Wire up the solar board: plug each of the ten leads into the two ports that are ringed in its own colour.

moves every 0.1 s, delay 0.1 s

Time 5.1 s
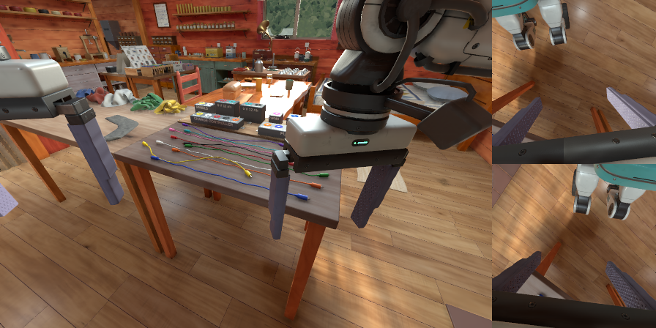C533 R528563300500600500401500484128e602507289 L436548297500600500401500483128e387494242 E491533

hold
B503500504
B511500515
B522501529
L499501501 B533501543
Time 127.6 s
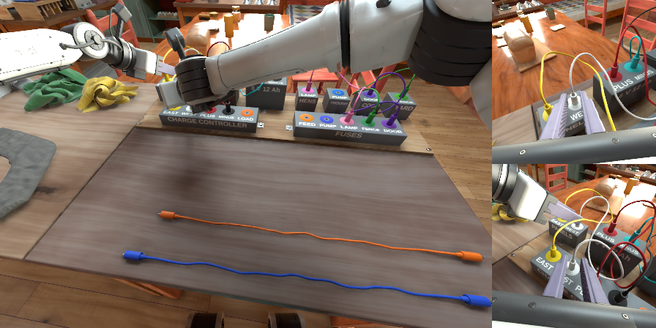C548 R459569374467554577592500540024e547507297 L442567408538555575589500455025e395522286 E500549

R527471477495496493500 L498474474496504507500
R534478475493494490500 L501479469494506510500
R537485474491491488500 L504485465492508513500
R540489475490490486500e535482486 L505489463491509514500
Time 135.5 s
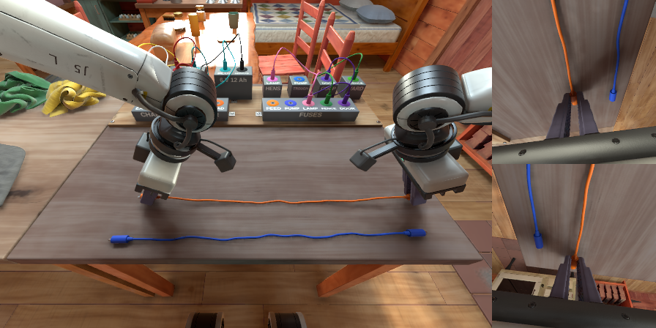C548 R590587305552585502499499600012e617506271 L447587303448585500500501400013e421492286 E500549

R494456501505506509500e512492476 L504461500506493491500
R494452502507507511500e512493474 L505457501508492489500
R492452504507507513500e510494476 L506456502508491487500
R489453508507508514500e505493482 L506456504508491487500
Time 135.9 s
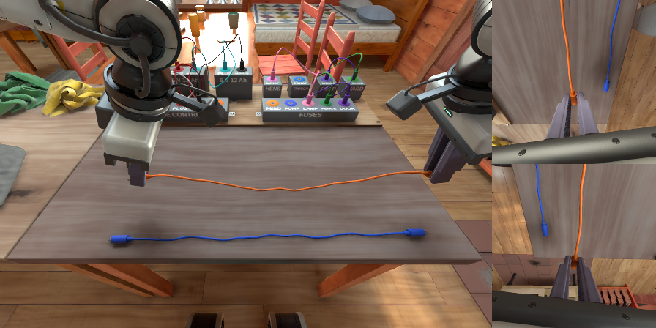C548 R587567306539592505509490599012e622502261 L449569304461592505511510401013e411484275 E500549

R485456512507508513500 L507458508509491488500
R479463521508508513500 L509461515509490488500
R474472529508508513500 L511466522509490487500e491496487
R471482535508508513500 L511475531509491487500e495499494
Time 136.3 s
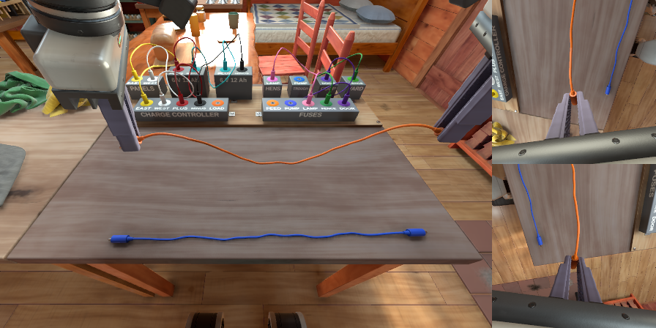C548 R579549313519597512524483596012e622498257 L453551309478597514529520406013e402481265 E500549

R469490538509508513500 L513483538509491487500e497502501
R469496539509508514500 L513491542509491487500e498505506
R469498539509507514500 L513496543510491487500e498507507
R469499539509507514500 L513498543510491487500e498508507
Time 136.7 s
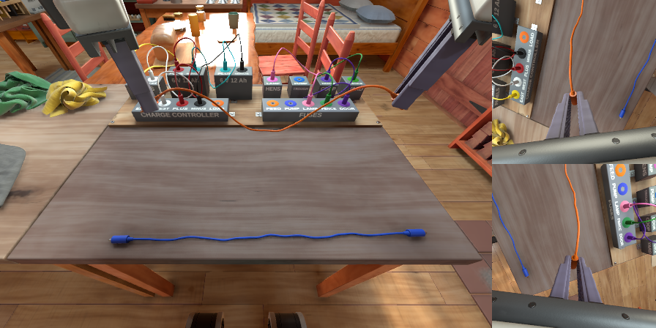C548 R565545329501597522539479590012e617495262 L458545325495597525546524415013e401482264 E500549

R469499540509508514500 L513499543510491487500e499508508
R469499540508508514500 L513499543510491487500e500508509
R469499540508508514500 L513499543510491487500e500507509
R469499540509508514500 L513499542510491486500e501508510
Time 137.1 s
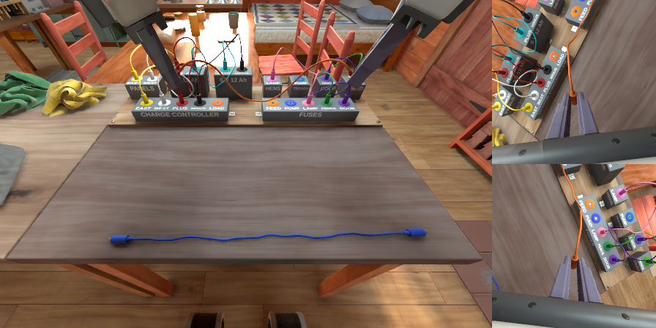C548 R549544349483592535556479580012e611496271 L464544347510591541564525428013e401486270 E500549

R469500539509508514500 L513499542510491486500e502508510
R469500539509508514500 L513499543510491487500
R469501540509508514500 L513501543510491487500
R469504540509507514500 L514506542509491487500
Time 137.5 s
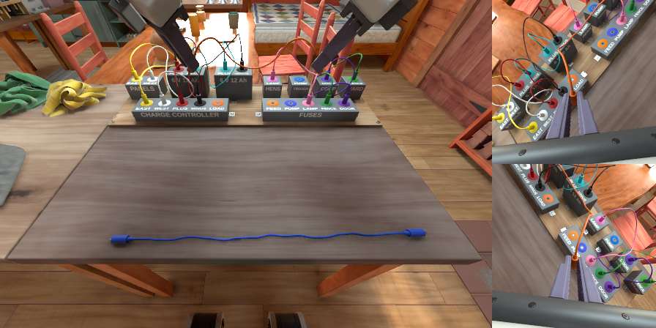C548 R537543364471583547568483572012e607498276 L469543364520582554577521439013e402488273 E500549

R470509539509507513500 L513512540509491487500
R473518535509508514500 L511522535510491487500
R477528531509509514500e494512511 L508531527511491487500
R484537523509508513500 L506537518510491487500e496520511
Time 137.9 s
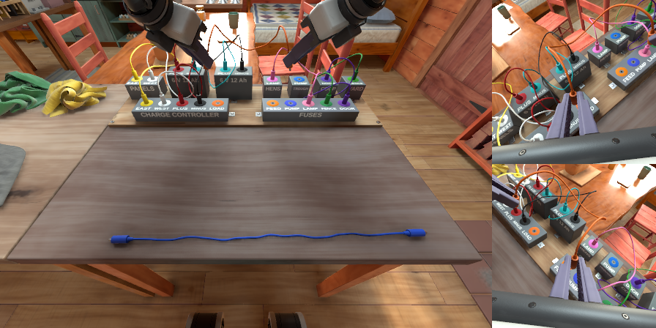C548 R524549380462569561579490561012e602502284 L473550380526569568588513454013e405494280 E500549

R490542514508507512500 L506539511508492487500e493528513
R494540508506505511500 L505535507507493489500e493529512
R495533504505504509500 L503528504506495492500
R497522502 L502518503504497496500
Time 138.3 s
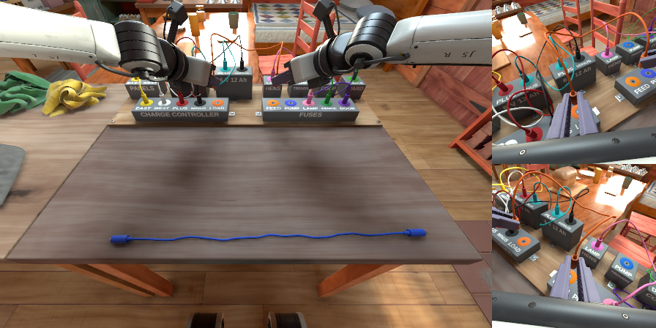C548 R519567386457554572586499552012e602512288 L476567385528554579594501466013e402507286 E500549

R498513501 L501512502
R500506501 L500505501
R500503500500500500500
hold
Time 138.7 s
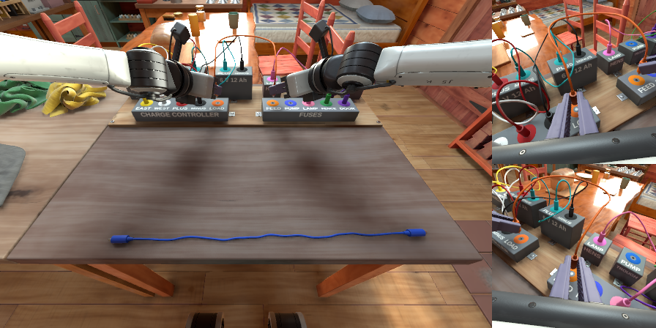C548 R519571387457553573586500551012e602515289 L476571386528553580594501467013e402511287 E500549

R501500500
L500500500
R501502500 L500503500
R500504500 L500505500499500499500
R500508500501500500500 L500508500
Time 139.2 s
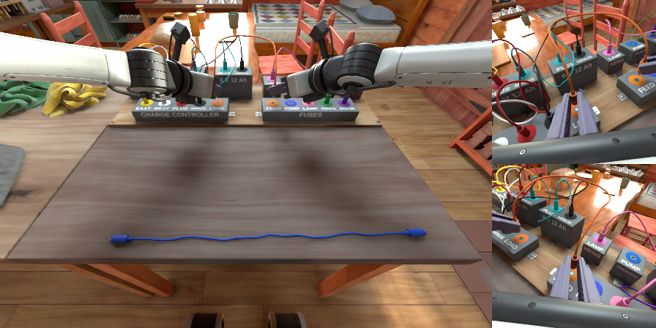C548 R519571387457553573586500551012e602515289 L476571386528553580594501467013e402511287 E500549

R501510500 L500511500499500500500
R501511500 L500511500
R500509500 L500509500499499500500
R500509500 L500509500499499500500e503500502
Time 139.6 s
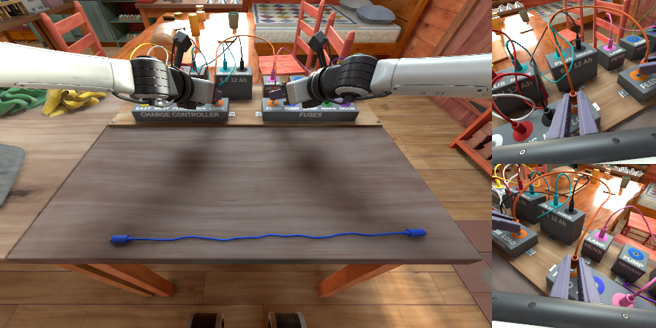C548 R519575387457553573586500551012e603519289 L476575386528554579594500467013e402513288 E500549

R501510500499500500500 L500511499498500501500e504499502
R501515499497500499500 L499514498497500501500
R502519499496500498500 L499518498496500501500
R502523498495500497500e493497504 L498523498495500501500
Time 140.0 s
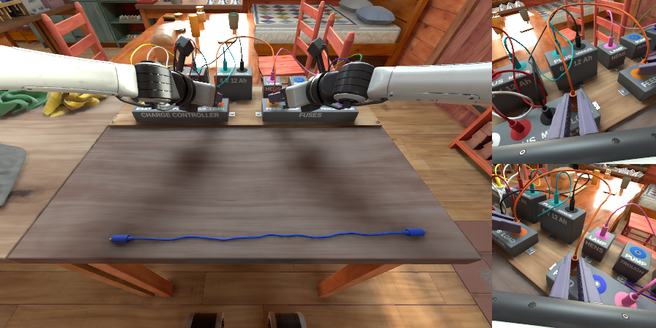C548 R519577387456552573586500551012e603521290 L476577387527554580595500467013e402514289 E500549

R503527498494501497500 L498527497494500502500
R503529498494501497500 L498529497493500502500
R503531497493501497500 L498530496492500502500
R503532497 L498531497
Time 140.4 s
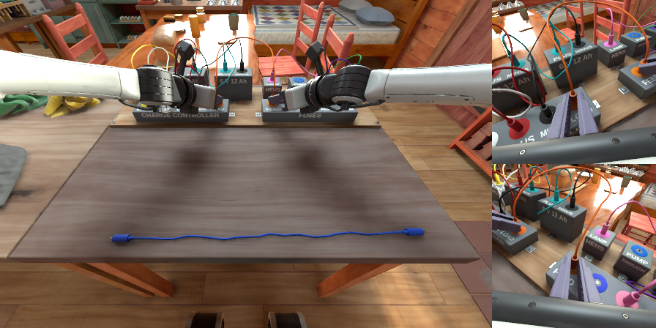C548 R519578388456552573586500552012e602522292 L476578387528554579594500467013e403516291 E500549

hold
R502526498494500497500 L498525497494500502500
R502519499496500498500 L498518498495500501500
R502511499497501499500 L499511499497500501500e502496500
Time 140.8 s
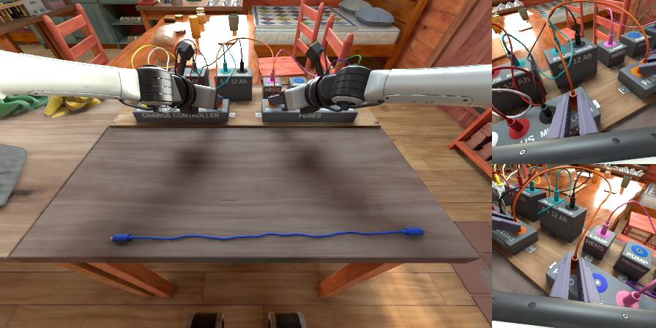C548 R519578388456552573586500552012e603522291 L476578387528554579594500467013e402516290 E500549

R501504500498501499500 L499504500498500500500
R501502500499500499500 L499503500499500500500
L499502500
hold
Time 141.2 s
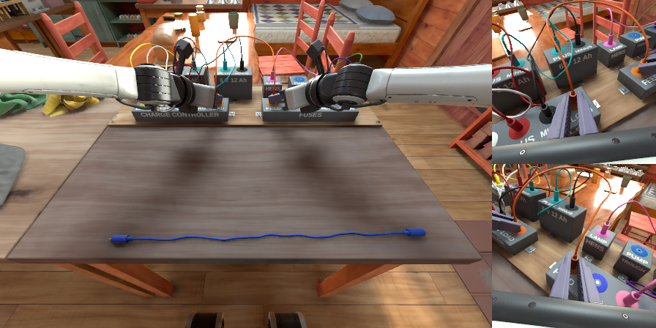C548 R519578387456552573586500552012e603522290 L476578386528554579594500467013e402515289 E500549

hold
R501502500499501500512 L499502500499499500512
hold
hold
hold
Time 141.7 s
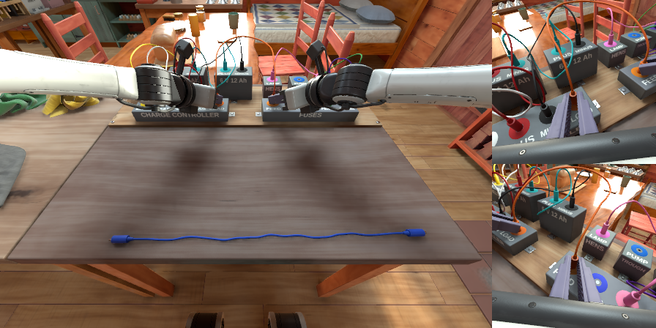C548 R519578387456552573586500551012e603522290 L476578386528554579594499467013e402515289 E500549

hold
hold
R500498500 L500498500
R501496499 L500496499
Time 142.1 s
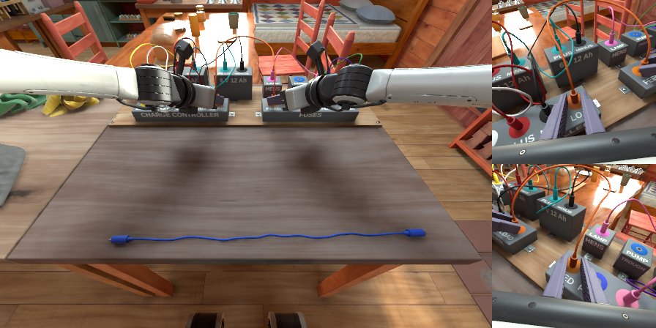C548 R519579387457553573586500551024e603522290 L476579386528555579595499468025e402515289 E500549

R502490496 L499491496
R503483493e505487493 L498484493
R504476491e506481490 L497476491
R507469489500499499500e507476487 L496470488500501501500
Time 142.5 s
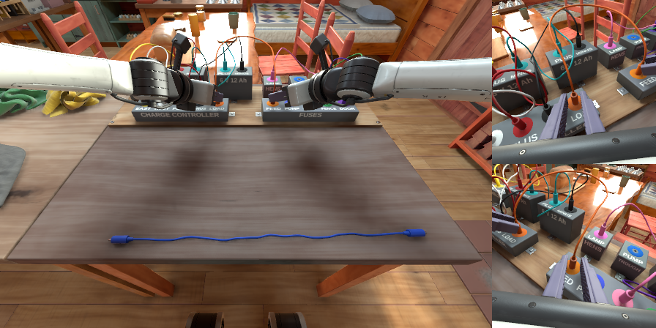C548 R521573385457553573586500551024e605516287 L475573384528555579595499468025e400510286 E500549

R508465486499498497500e506471484 L495466485498502503500
R509465483496497494500 L494465483496504506500
R511467480494495491500 L493467481494506509500e495477482
R512470476493493488500 L493470477492508511500
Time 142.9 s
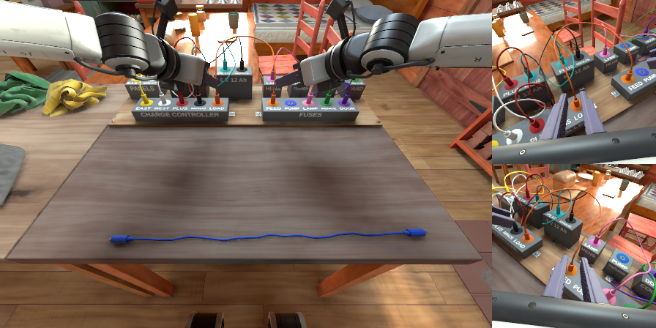C548 R525557378458558570584496554024e607503280 L473558377527559576593504463025e398498278 E500549

R514478471492492486500 L493476472490509512500
R515486466492491486500 L493484466490509513500
R516493463492491486500 L492492462491510513500
R517499463491492486500 L492499461491510513500
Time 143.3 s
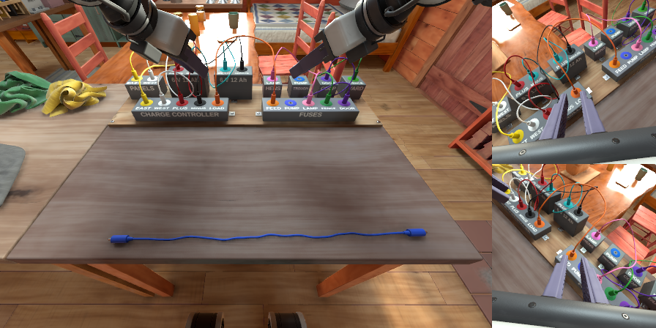C548 R531549367463571559576487563024e610499275 L470548366525572565587513452025e397493273 E500549

R517504463491493486500 L492504461490509513500
R517507463492492486500e504492489 L492507461490509513500e501491492
R517508463492492486500e503492489 L492508461490509513500
R517508462491492486500e503494491 L492508461491509514500
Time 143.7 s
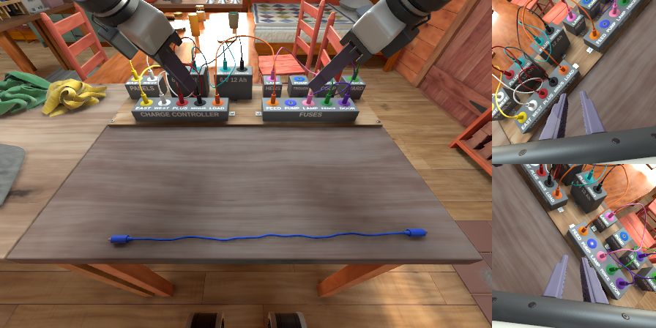C548 R538549350473584546564480574024e613496269 L467549348518584550575521437025e395490268 E500549

R517509463491492486500e502494492 L492508462491509514500
R517508463492493486500 L492508462490509513500
R517508463492493486500 L492508461490509513500
R517508463491492486500 L492509461490509513500
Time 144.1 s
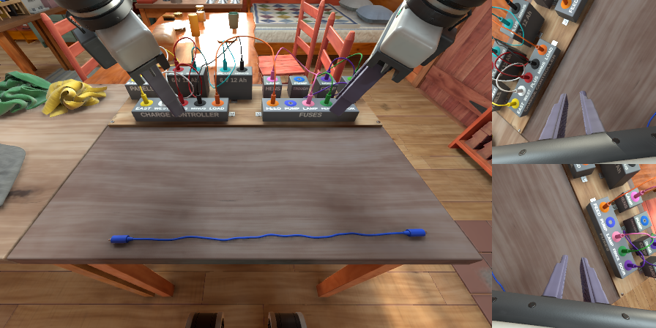C548 R546553334487593534550477583024e614494265 L463552331506593536560525424025e396487266 E500549

R517508464491492486500 L493508462490509513500
R517508464492492486500 L493508462491509513500
R517508463492492486500e499493493 L492508461491509513500e510490498
R517508463492493486500e498492494 L492508461490509513500e512490499
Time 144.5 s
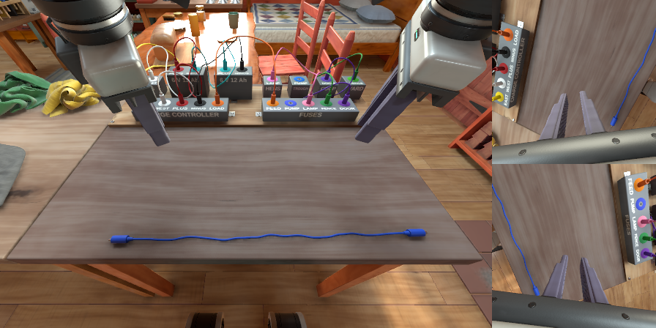C548 R554556318504598522535478591024e615492262 L460556314491597523544524413025e399484266 E500549

R517508463492493486500e497494496 L492509462490509513500e512492501
R517509464491492487500e497495497 L492510463491509513500e513493503
R518512465491492487500 L491512464491508513500e514494505
R519515466492492486500 L489515465490508513500e515496507
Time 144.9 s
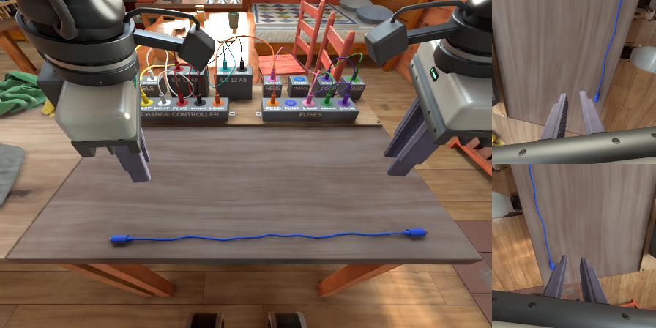C548 R563560299524596511517485597024e614489260 L456560295472596510525518405025e406480266 E500549

R518520472492492486500 L488521470490509512500e517499511
R518526480492493486500 L487527479491509512500
R516530488492493487500 L487530488491508512500
R512527495493494489500 L489527495492507510500
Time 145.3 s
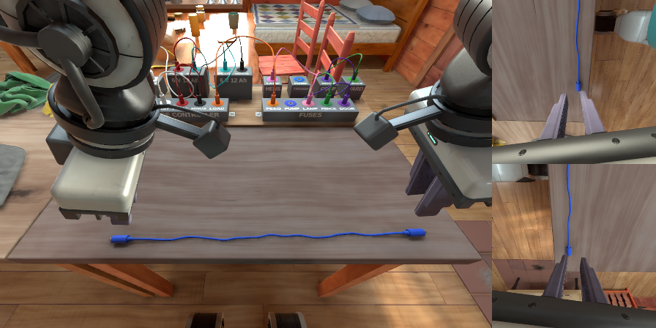C548 R571570289544590505503493600024e609489266 L451571283455589502509507401025e414481274 E500549

R508521499495495493500 L492520499494506507500
R505514500497497496500 L495513500497503504500
R503507500 L498507500
R501503500
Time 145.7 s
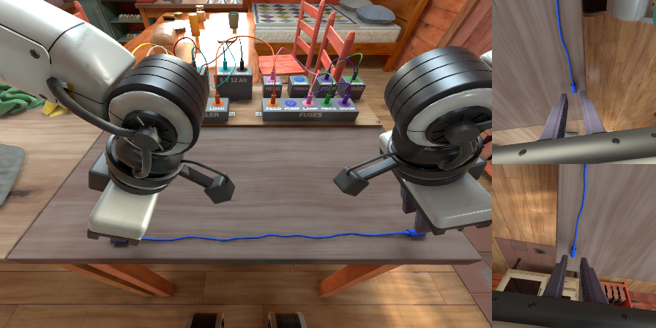C548 R575579288553585502496500600024e606490271 L448579282447585499502500400025e419484279 E500549

hold
hold
hold
R503505500 L497505500
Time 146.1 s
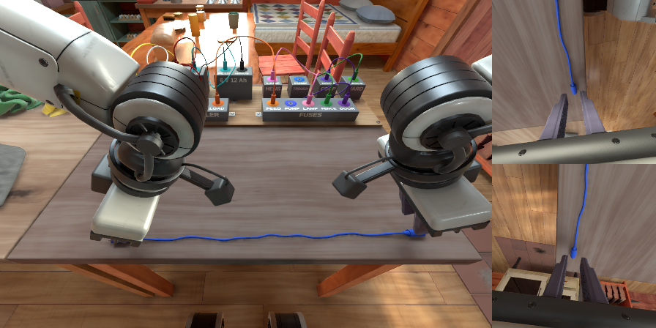C548 R575579288553585502497500600024e606491272 L448579282447585499502500400025e418484279 E500549

R507511500500499500500 L493512501
R511518499e506508500 L488519501
R513523499500498500500e508511501 L485523500e495508505
R513522500e512518503 L486522500
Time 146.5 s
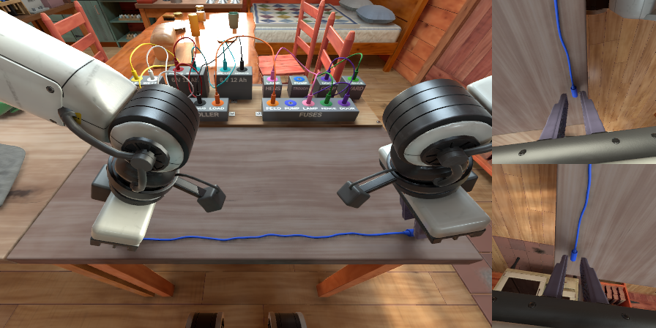C548 R578585288553585502495500600024e608493272 L444585282447585498503500400025e417486280 E500549

R511518500e514521503 L490518500
R507512500e510516501 L493512500
R504506501 L495507500
R502503500 L498503500501501500500
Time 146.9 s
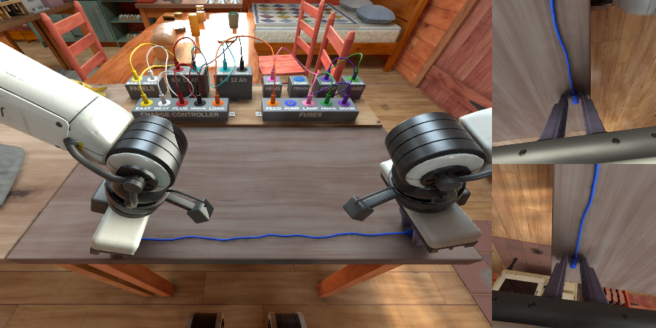C548 R582592288553585503494500600024e613500273 L439592282447585499502500400025e415489282 E500549

hold
hold
R500501500500500500476 L499502500500500500475
hold
hold
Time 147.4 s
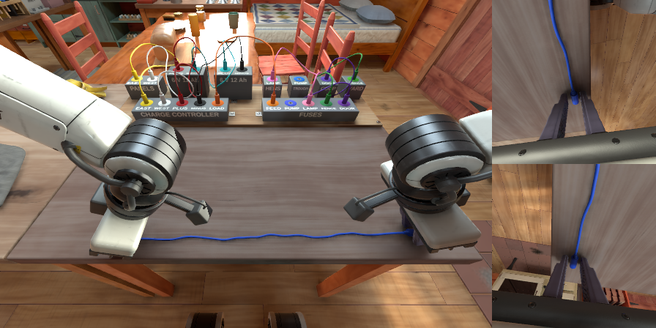C548 R583592288553585503494500600024e613501273 L439592283447585500502501400025e415490282 E500549

hold
hold
hold
hold
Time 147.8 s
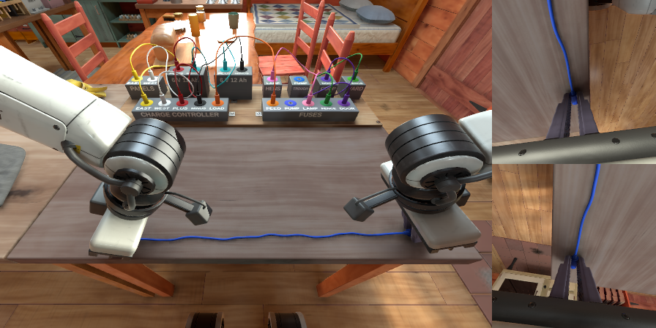C548 R583592288553585503494500600012e613501273 L439592282447585499502500400013e415490282 E500549

hold
R500496501 L500497501
R499491501 L501491501
R498481500501500501500 L502480500500499499500
R497471499501501502500 L503470501501498498500
R495462500503503505500 L505461501504496495500
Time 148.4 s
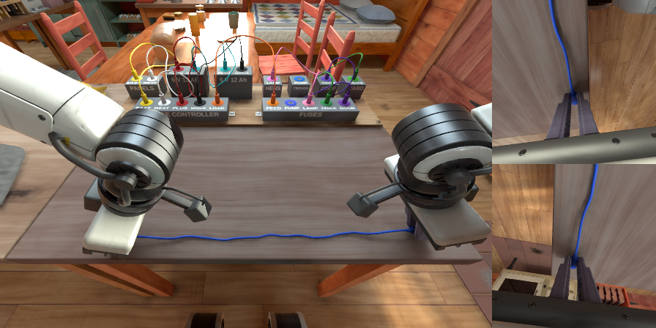C548 R582588288552585504494499600012e614499270 L440588282448585499502501400013e413488279 E500549

R495455501505506508500e516491467 L506453501506495493500e475482466
R494451502505507510500e516494466 L507449502507493491500e474484463
R493450505506507511500e513497471 L510449504507492489500e476489466
R492452511506507512500e508497478 L514452509507492489500e484492473
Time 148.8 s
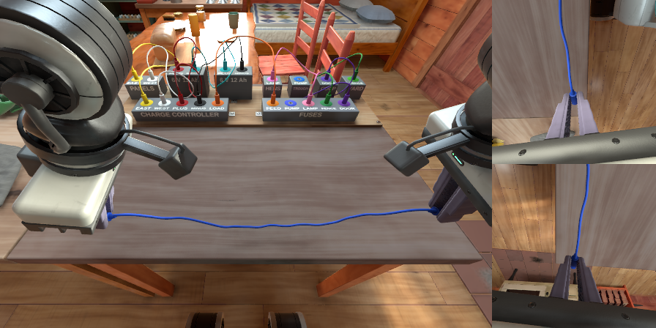C548 R580569288542591506502493600012e621496257 L442568283457590503510509401013e403481265 E500549

R491456518506507512500e502496487 L519456516508492489500e494493482
R490465529506507511500e497495497 L526465525508492489500e504494494
R489474540507507511500e494494506 L531476532508492489500e512494504
R488484547507508512500e493496511 L534487537508492489500e516495510
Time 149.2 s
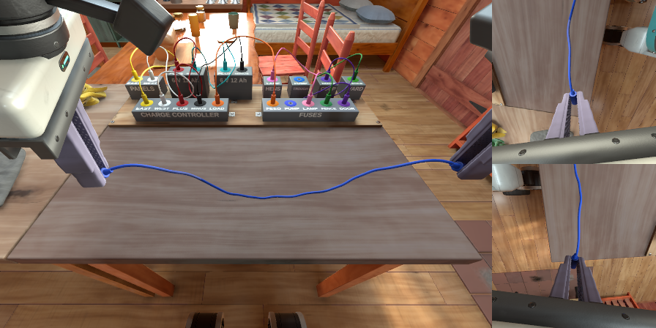C548 R576550296525596511515485598012e623495251 L451549290473596510525517405013e399478257 E500549

R489492549507507512500e494499513 L535493539508492489500e517497512
R489497550508507512500e494501514 L536497540509492489500e517499513
R489499551508507512500 L536499540509493488500e516500514
R489500551508507512500 L536499540509493488500e516501513
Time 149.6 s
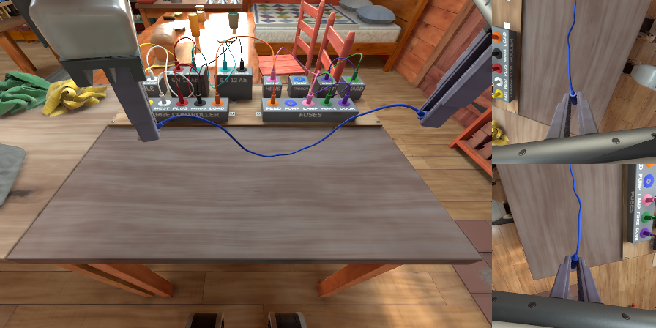C548 R570544320507598519531480593012e619494258 L468545309488597521541524412013e409476264 E500549

R488500551507507512500 L536499540509492488500e517502513
R488500551507507512500 L536500540509492488500e517502514
R489500551508507512500 L535500540509492488500e518502514
R489500551508508512500 L536500540509492488500e519503514
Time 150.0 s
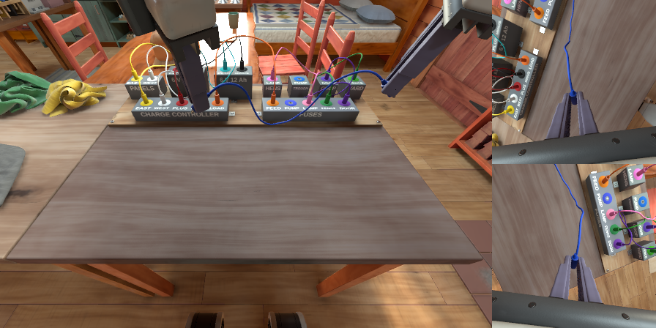C548 R565544339493596527543479588012e616495264 L481544324500595531554526420013e415477269 E500549

R489500551508508512500 L536500540509493488500e520504513
R488500551508507512500 L535500540509493488500
R488500551508507512500 L535499540509492488500
R488500551508507512500 L536499540509492488500
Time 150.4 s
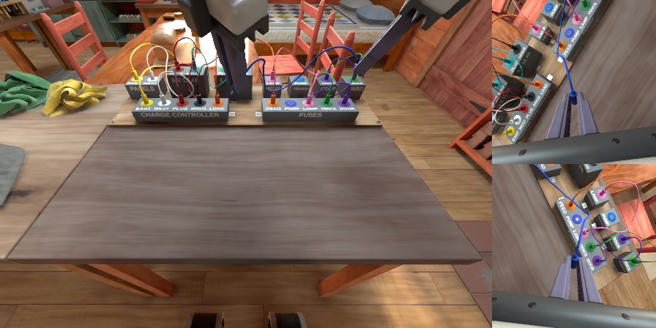C548 R559543364478589540558479579012e610499275 L499544344513589545569524432013e427479277 E500549

R488500551507507512500 L536500540509492488500
R488500550507507512500 L536500540509492488500
R488501551508508512500 L536501540509492488500
R488502551508508512500 L536503540509493489500
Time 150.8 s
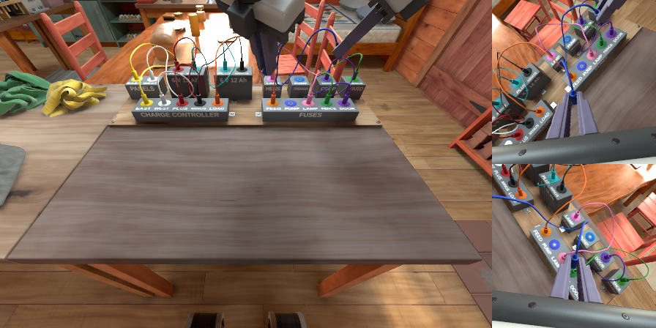C548 R554543386467580551569484570012e602504285 L514543362521579557581519444013e439484283 E500549

R488505550508507512500 L535507540509493489500
R488511549508507512500 L532517537509492488500
R488518546507508512500 L527527533509492488500
R489530536507508512500 L519537526509492488500e519525512
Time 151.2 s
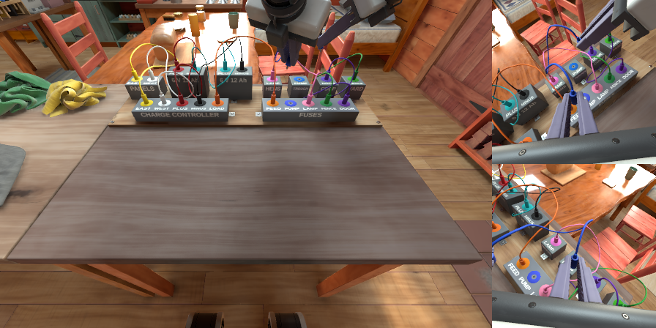C548 R549546407460567562579491561012e591514294 L528548379526567569589511456013e453492288 E500549

R490539525507507512500e502527506 L512544517509493489500e508531517
R493538516506506510500 L507543510507495491500e501533518
R496532509504504507500 L505534506505496493500e498531515
R497522504502502504500 L502522504e499522510
